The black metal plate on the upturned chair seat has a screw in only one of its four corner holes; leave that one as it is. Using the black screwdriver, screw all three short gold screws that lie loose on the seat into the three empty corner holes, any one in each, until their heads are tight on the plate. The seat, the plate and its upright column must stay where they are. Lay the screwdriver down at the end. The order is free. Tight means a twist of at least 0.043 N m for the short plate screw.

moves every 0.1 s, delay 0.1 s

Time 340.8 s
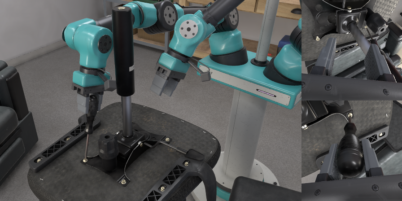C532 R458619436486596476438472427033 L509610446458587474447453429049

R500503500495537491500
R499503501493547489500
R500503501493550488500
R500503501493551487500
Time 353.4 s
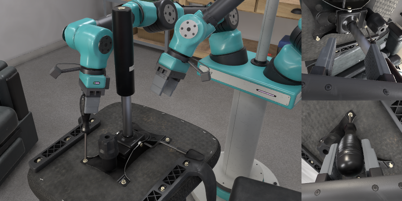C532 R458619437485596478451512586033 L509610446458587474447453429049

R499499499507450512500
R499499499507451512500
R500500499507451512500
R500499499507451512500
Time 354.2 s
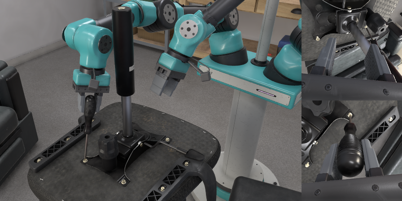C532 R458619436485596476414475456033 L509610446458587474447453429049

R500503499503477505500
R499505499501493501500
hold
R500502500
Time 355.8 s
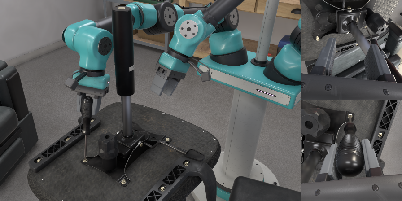C532 R457620436484596476403490523033 L509610446458587474447453429049

R500505500497518496500
R500505501496526494500
R500505500495539490500
R501505500494547488500
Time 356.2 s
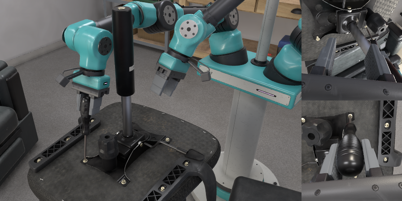C532 R457620437484596477416499555033 L509610446458587474447453429049

R501505500493551488500
R501505501492550488500
R501505500494537491500
R501504499496524494500
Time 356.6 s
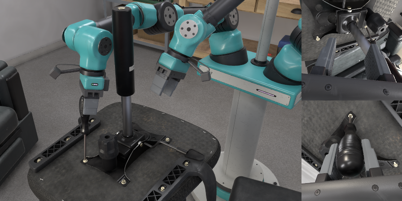C532 R458620437484596478473517595033 L509610446458587474447453429049

R501504499497519495500
R500504499497518495500
R501504499497518495500
R501504499497517495500
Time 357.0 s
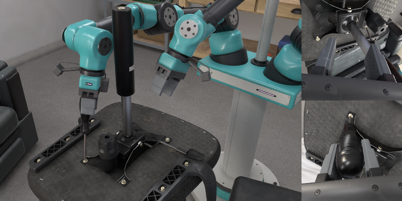C532 R458620437485596478501522598033 L509610446458587474447453429049

R501504499498514496500
hold
R500504499499502499500
hold
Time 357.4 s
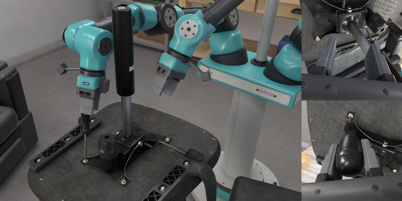C532 R458620437485597479517524596033 L509610446458587474447453429049

hold
R501500500
R501497501500497500500
R501496501503479504500
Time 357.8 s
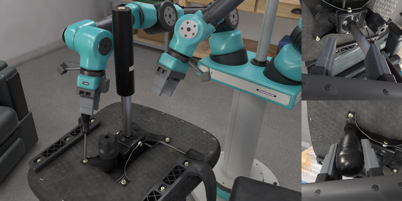C532 R458620437485596478517524596033 L509610446458587474447453429049

R499498500506460510500
R499499500507450512500
R499499500508448512500
R499498499508449512500
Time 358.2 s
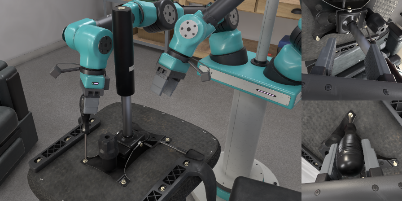C532 R458619437485596478457514589033 L509610446458587474447453429049

R500499499507450512500
R500500499507451512500
R499499499507451511500
R500500498507451511500
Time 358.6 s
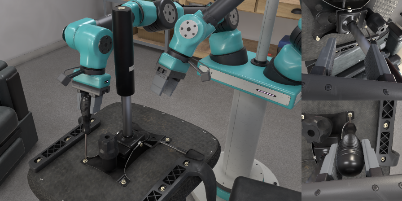C532 R458619437484596477407493536033 L509610446458587474447453429049

R500500499507451512500
R500500499507451512500
R500500499507451512500
R501499499507450512500
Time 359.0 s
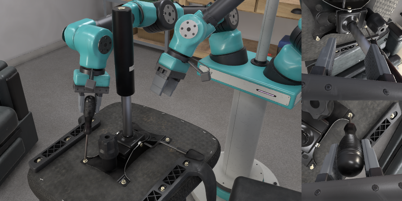C532 R458619436485596476410476463033 L509610446458587474447453429049

R501500499506460509500
R500504499504479505500
R499505499501494501500
R499503500
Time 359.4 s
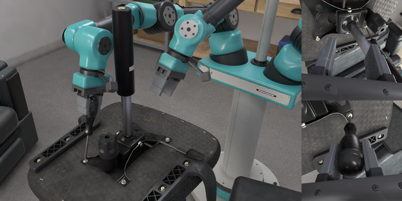C532 R458620436485596475440472425033 L509610446458587474447453429049

hold
hold
R500503500497521495500
R499504500494542491500
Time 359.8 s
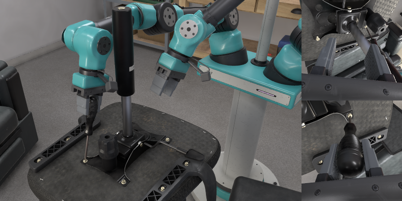C532 R458620436486596475437472428033 L509610446458587474447453429049

R499504500493550488500
R499504500493550488500
R500504500494544490500
R500504500496532493500
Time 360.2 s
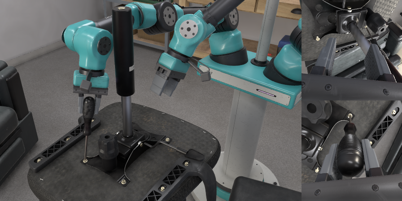C532 R457620436485596476402482490033 L509610446458587474447453429049

R500504500497522495500
R500504500497518495500
R500504500497518495500
R500504500498518496500
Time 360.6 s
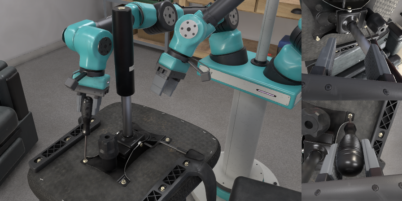C532 R457620436484596476403490523033 L509610446458587474447453429049

R500504500498517496500
R500504500496525494500
R500505501494539490500
R501505500493548488500
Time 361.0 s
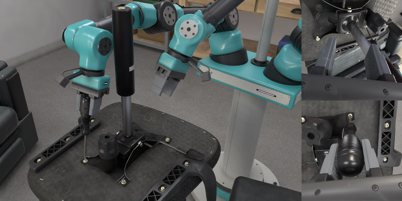C532 R457620437484596477416499554033 L509610446458587474447453429049

R501505500492552487500
R501505500492553487500
R501505500492554487500
R502504499493550488500
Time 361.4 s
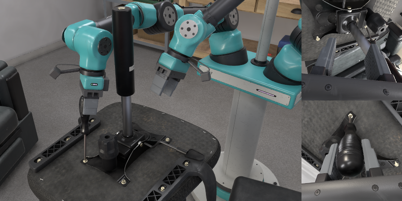C532 R458620437485596478477518596033 L509610446458587474447453429049

R501504499495534492500
hold
R500504499499503499500
hold
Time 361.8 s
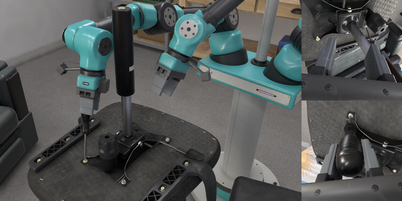C532 R458620437485597478517524596033 L509610446458587474447453429049

R500504499
hold
hold
R500500500
R501497501500498500500
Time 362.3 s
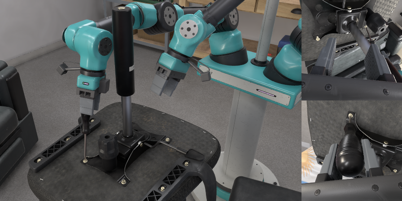C532 R458620437485596478517524595033 L509610446458587474447453429049

R501496501503481504500
R499497500506461509500
R499499500507451512500
R499499500507448512500
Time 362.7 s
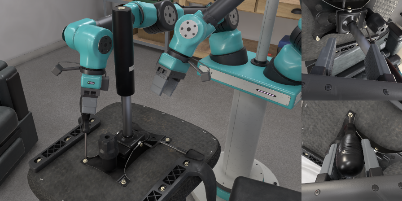C532 R458620437485596478478518596033 L509610446458587474447453429049

R499498499507449512500
R499500499508450512500
R499499499507451512500
R500499499507450512500
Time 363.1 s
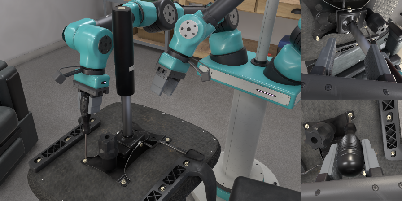C532 R458619437484596477416499555033 L509610446458587474447453429049

R500499499507450512500
R500500498507451511500
R500500499507451511500
R501500499507451512500
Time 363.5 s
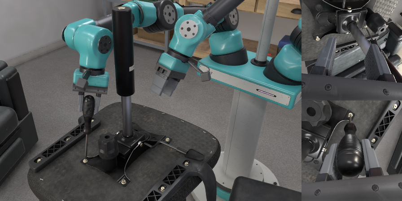C532 R458619436485596476403481483033 L509610446458587474447453429049

R501499499507450512500
R501501499507458510500
R500503499503478505500
R500505498501493502500
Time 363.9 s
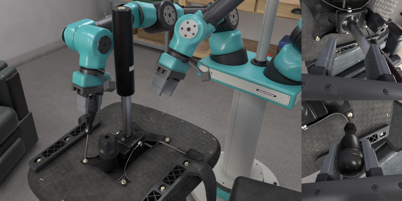C532 R458619436486596476437472427033 L509610446458587474447453429049

R499504499
hold
hold
R499503500497521495500
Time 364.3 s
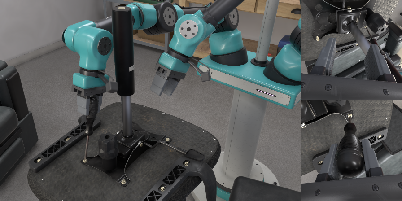C532 R458620436486596475440472426033 L509610446458587474447453429049

R499504500494541490500
R499504501493550488500
R499504501493550488500
R499504501494544490500
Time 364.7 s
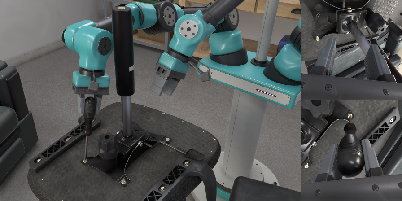C532 R458620436485596476406478472033 L509610446458587474447453429049

R500504500495532492500
R500504500497522495500
R500504500498518496500
R500504500498518496500
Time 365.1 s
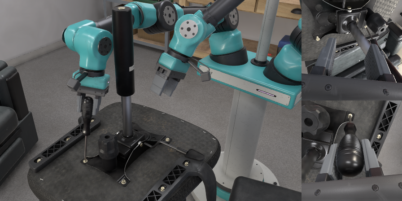C532 R457620436484596476402488516033 L509610446458587474447453429049

R500504500497518495500
R500505500497518495500
R500504500498517496500
R500504500498518496500
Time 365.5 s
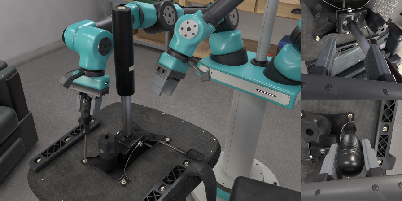C532 R457620436484596476409495541033 L509610446458587474447453429049

R500505500497518495500
R500505500497518495500
R500504500498517496500
R500500500500498500500
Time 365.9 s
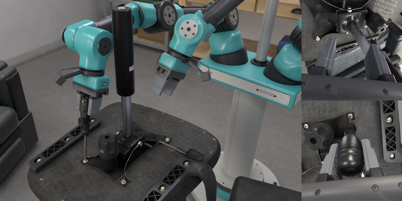C532 R457620437484596477421502562033 L509610446458587474447453429049

R500500500501491502500
hold
hold
hold
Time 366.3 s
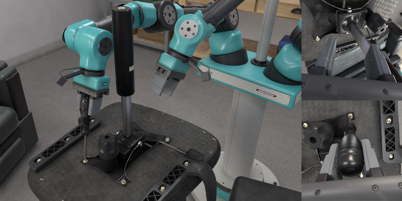C532 R457620437484596477418500558033 L509610446458587474447453429049

R500496501 L504499512503504501500
R500491503 L508497525506508501496
R499485506500501502500 L511495536508512501500
R495483511499503505500 L513496541509514502500
